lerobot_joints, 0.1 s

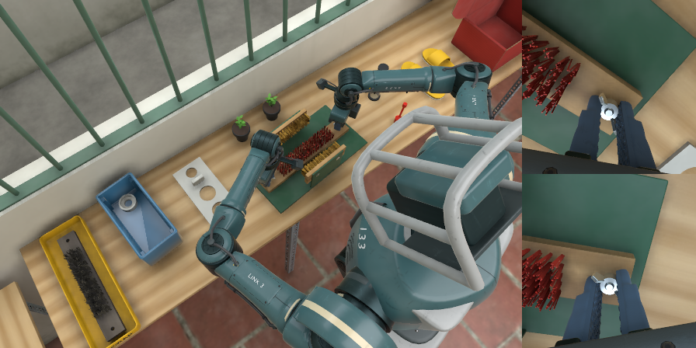R joints 40 66 -54 110 -111 85 25, 399 -339 39, 1 0 -100, 23 -97 0, 16. L joints 72 3 -89 76 -107 85 -95, 449 -54 38, -1 -1 -100, -22 98 -1, 16. Torso joints 417. Base. Camera 94 335 1166, 31 -31 -90, -77 -64 -4
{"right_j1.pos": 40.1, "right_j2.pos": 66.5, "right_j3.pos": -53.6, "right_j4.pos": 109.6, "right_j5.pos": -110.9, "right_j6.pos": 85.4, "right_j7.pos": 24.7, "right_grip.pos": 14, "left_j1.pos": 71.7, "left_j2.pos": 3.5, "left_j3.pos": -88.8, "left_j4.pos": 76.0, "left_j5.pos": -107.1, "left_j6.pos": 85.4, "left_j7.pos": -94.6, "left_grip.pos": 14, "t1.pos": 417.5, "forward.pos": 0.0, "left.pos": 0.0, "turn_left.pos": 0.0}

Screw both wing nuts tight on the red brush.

{"right_j1.pos": 40.1, "right_j2.pos": 66.5, "right_j3.pos": -53.5, "right_j4.pos": 109.6, "right_j5.pos": -110.9, "right_j6.pos": 85.4, "right_j7.pos": 25.6, "right_grip.pos": 0, "left_j1.pos": 71.7, "left_j2.pos": 3.6, "left_j3.pos": -88.9, "left_j4.pos": 76.2, "left_j5.pos": -107.1, "left_j6.pos": 85.3, "left_j7.pos": -95.7, "left_grip.pos": 0, "t1.pos": 417.5, "forward.pos": 0.0, "left.pos": -0.1, "turn_left.pos": 0.0}
